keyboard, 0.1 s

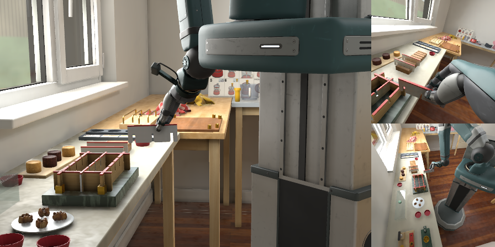R -67 203 1247, -47 88 11, 9 -8 99, 0, tips 15 38 124, 21 52 125, 4 53 125. Base. Camera 356, 0 16 99, 100 1 0

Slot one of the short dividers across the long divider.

B 4 0 -0.5
